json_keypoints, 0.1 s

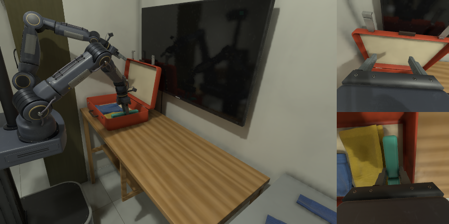R 552 -21 76, 14 -3 -99, 2 -100 3, 33. L 637 208 404, 82 2 -57, 2 -100 0, 91. Base. Camera 64 -1089 581, 57 72 -39, 80 -60 6
{"right": {"points": [534.7, -16.9, 194.4, 551.1, 6.2, 74.8, 552.4, -47.2, 76.6]}, "left": {"points": [538.4, 206.4, 472.9, 637.9, 152.9, 404.1, 635.8, 264.1, 404.6]}, "base": [0.0, 0.0, 0.000]}

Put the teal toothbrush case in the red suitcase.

{"right": {"points": [535.1, -17.8, 186.9, 551.7, 4.1, 67.4, 552.9, -46.6, 69.0]}, "left": {"points": [538.3, 206.4, 473.0, 637.8, 153.0, 404.2, 635.8, 264.2, 404.8]}, "base": [0.0, 0.1, 0.000]}
